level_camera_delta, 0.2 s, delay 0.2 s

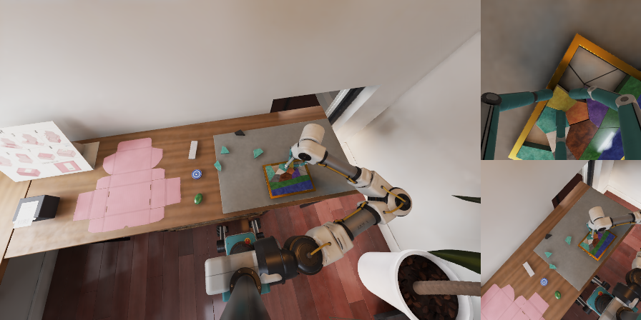R 277 827 337, 0 100 0, 16 0 -99, 27, tips 0 -20 198, 17 11 199, -18 10 199. Base. Camera 1725, 0 92 40, 100 0 0

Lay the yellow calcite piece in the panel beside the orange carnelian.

R501502499494500510485t500508498i485494495m516494495 B500500500
